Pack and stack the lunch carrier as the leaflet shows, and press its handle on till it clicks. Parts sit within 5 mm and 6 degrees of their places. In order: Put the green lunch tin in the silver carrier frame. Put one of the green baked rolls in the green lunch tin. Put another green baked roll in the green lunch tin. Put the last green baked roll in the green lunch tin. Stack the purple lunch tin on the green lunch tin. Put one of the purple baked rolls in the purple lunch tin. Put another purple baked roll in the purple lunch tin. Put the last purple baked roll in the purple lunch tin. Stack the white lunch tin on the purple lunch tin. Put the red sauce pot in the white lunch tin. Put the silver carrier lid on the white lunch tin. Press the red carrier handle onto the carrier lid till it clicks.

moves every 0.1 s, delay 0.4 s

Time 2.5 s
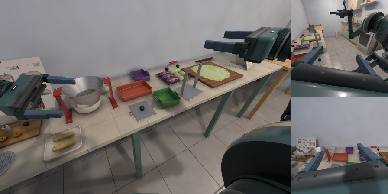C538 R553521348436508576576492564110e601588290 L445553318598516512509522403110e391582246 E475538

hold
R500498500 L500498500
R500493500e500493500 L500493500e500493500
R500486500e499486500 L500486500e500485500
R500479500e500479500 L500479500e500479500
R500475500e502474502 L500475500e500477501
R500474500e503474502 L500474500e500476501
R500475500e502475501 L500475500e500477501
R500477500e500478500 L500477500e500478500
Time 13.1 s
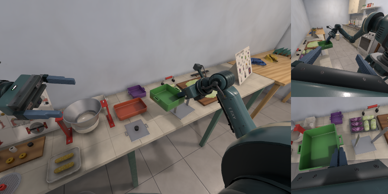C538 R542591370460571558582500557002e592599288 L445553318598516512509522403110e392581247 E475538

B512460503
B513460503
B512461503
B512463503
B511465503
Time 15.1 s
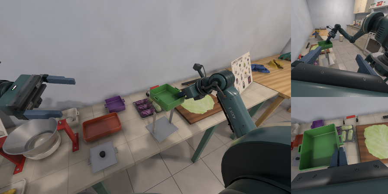C538 R542591370460571558582500557002e591599287 L445553318598516512509522403110e391581246 E475538

R496504494
R491510488
R485516481
R483518479501500501500
R486516481
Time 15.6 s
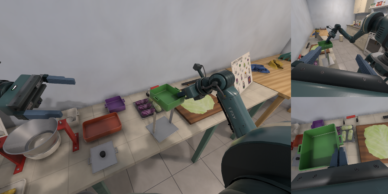C538 R542591370460571558582500557002e591600286 L445553318598516512509522403110e391581246 E475538

R490511487
R495505493
hold
hold
hold
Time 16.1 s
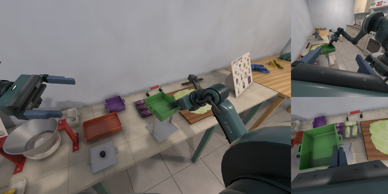C538 R536599361460570559582500557002e589604278 L445553318598516512509522403110e391581246 E475538

R507499510
R514500520500501500500
R518503526
R518507524
R512513516
R505519506e495506492
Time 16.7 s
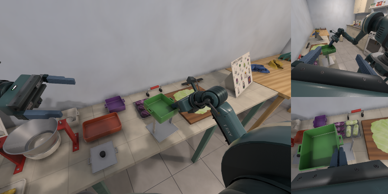C538 R536600362460570558582500557002e589605277 L445553318598516512509522403110e391581246 E475538

R500521500
R500518499
R500511500
hold
hold
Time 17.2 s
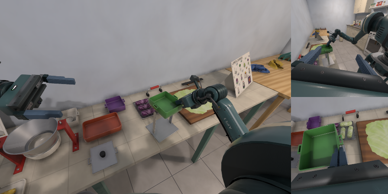C538 R542607371461571559583500556002e589605278 L445553318598516512509522403110e391581246 E475538

hold
hold
hold
R500498499
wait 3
R499501500
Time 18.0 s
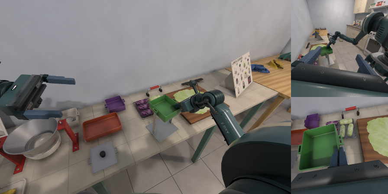C538 R542611371461571559583499556002e589605276 L445553318598516512509522403110e391581246 E475538

R499503500
R499505500
R500505500
R500505500
R500505500
R500505500
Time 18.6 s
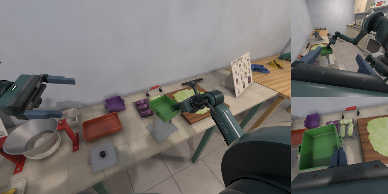C538 R542611371461571559583499556002e589605276 L445553318598516512509522403110e391581246 E475538

R500505500
R500504500
hold
hold
hold
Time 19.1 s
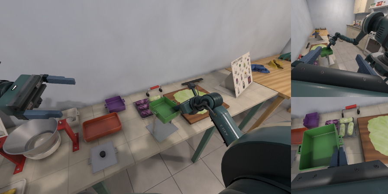C538 R542614371461571559583499556002e588606275 L445553318598516512509522403110e391581246 E475538

R500512500
R500525500
R500536499500501501500
R500538500
R500541500
R500540500
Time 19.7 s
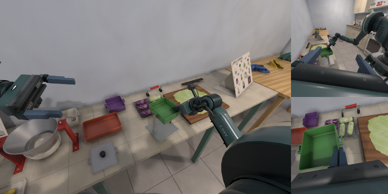C538 R542617371461571559583499556002e588606274 L445553318598516512509522403110e391581246 E475538

R500539500
R500536500e490506494
R500528500
R500517500500500500515
R500507500
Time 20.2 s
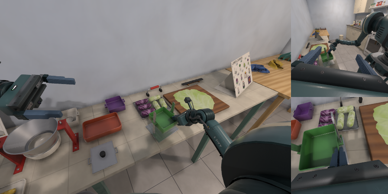C538 R542639371461570559583500556002e584610267 L445553318598516512509522403110e391581246 E475538

R500503500
hold
hold
hold
R503486495
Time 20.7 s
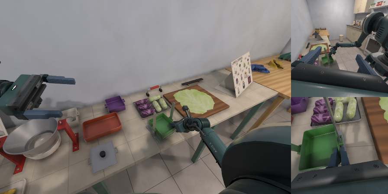C538 R542649371461571559583499556017e582611266 L445553318598516512509522403110e391581246 E475538

R507471490
R512459490497503499500
R514453493493506498500
R515448498490508497500
R516446500488509497500e509488533
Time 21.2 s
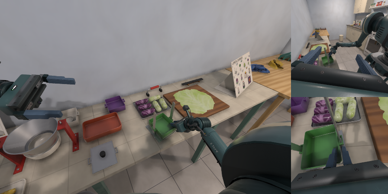C538 R543646370461571559583500556017e582611265 L445553318598516512509522403110e391581246 E475538

R517446500487510497500e508485540
R517446500486511497500e508481544
R516446500486511496500e515470547
R516448500487510496500e525457544
R514458500489509497500e527456534
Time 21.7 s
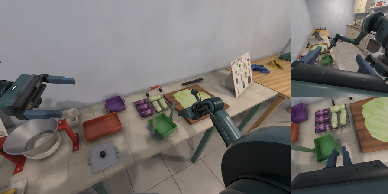C538 R551618368472581551590504543017e590605276 L445553318598516512509522403110e391581246 E475538

R510469500492507498500e521463523
R505483500e511479512
hold
hold
hold
